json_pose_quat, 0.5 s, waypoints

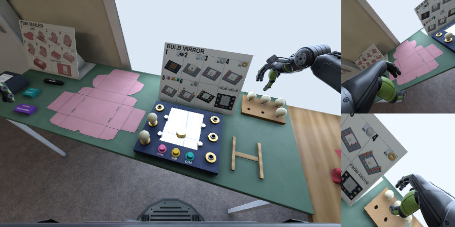R 622 -428 173, -1 1 -100, 100 -2 -1, 52, tips 15 13 124, 24 80 126, 6 80 125, -10 40 66, -21 39 60. L 361 483 310, 1 -1 -100, -98 19 -1, 45, tips 15 -16 125, 24 -77 125, 6 -77 125, -10 -40 66, -22 -39 59. Base. Head 0 52. Camera 97 0 612, 62 0 -79, 0 -100 0
{"right": {"position": [0.622, -0.428, 0.173], "rotation": [0.006, -0.715, -0.699, 0.001], "gripper": 0.052, "thumb": [0.015, 0.013, 0.124], "index": [0.024, 0.080, 0.126], "middle": [0.006, 0.080, 0.125], "ring": [-0.010, 0.040, 0.066], "little": [-0.021, 0.039, 0.060]}, "left": {"position": [0.361, 0.483, 0.310], "rotation": [0.001, -0.637, 0.771, -0.005], "gripper": 0.045, "thumb": [0.015, -0.016, 0.125], "index": [0.024, -0.077, 0.125], "middle": [0.006, -0.077, 0.125], "ring": [-0.010, -0.040, 0.066], "little": [-0.022, -0.039, 0.059]}, "base": [0.000, 0.000, 0.000], "head": [0.000, 0.902]}

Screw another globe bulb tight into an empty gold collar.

{"right": {"position": [0.660, -0.446, 0.106], "rotation": [0.004, -0.724, -0.690, 0.003], "thumb": [0.015, 0.012, 0.124], "middle": [0.006, 0.081, 0.125]}, "left": {"position": [0.361, 0.484, 0.310], "rotation": [0.003, -0.631, 0.776, -0.005], "gripper": 0.044, "thumb": [0.015, -0.017, 0.124], "middle": [0.006, -0.076, 0.125], "ring": [-0.010, -0.041, 0.065], "little": [-0.021, -0.039, 0.059]}}
